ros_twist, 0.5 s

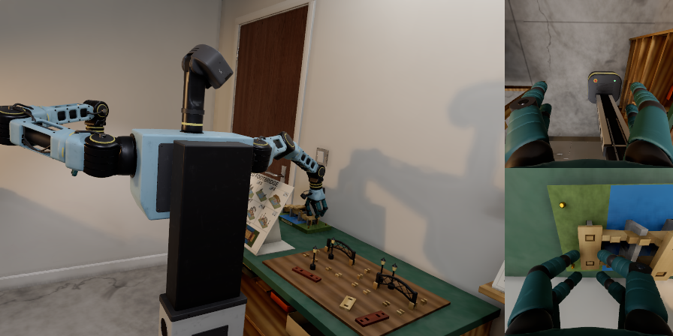R 316 -767 76, 2 -19 -98, 100 5 1, 23, tips 18 -20 131, 19 19 131, -19 19 131, -19 -18 131. L 449 208 280, 0 0 -100, 0 -100 0, 112, tips 19 66 131, 19 -66 131, -19 -66 131, -19 66 131. Base. Camera -885 362 567, 84 -52 -18, -51 -86 9

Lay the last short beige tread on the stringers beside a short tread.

right_twist: {linear: {x: 0.000, y: 0.001, z: 0.058}, angular: {x: 0.00, y: 0.00, z: 0.00}}
right_gripper: {position: 0.022}
right_thumb: {thumb_x: 0.000, thumb_y: 0.000, thumb_z: 0.000}
right_index: {index_x: 0.000, index_y: -0.003, index_z: 0.001}
right_middle: {middle_x: 0.000, middle_y: 0.000, middle_z: 0.000}
right_ring: {ring_x: 0.000, ring_y: 0.000, ring_z: 0.000}
left_twist: {linear: {x: 0.000, y: 0.000, z: 0.000}, angular: {x: 0.00, y: 0.00, z: 0.00}}
left_gripper: {position: 0.112}
left_thumb: {thumb_x: 0.000, thumb_y: 0.000, thumb_z: 0.000}
left_index: {index_x: 0.000, index_y: 0.000, index_z: 0.000}
left_middle: {middle_x: 0.000, middle_y: 0.000, middle_z: 0.000}
left_ring: {ring_x: 0.000, ring_y: 0.000, ring_z: 0.000}
cmd_vel: {linear: {x: 0.000, y: 0.000}, angular: {z: 0.000}}
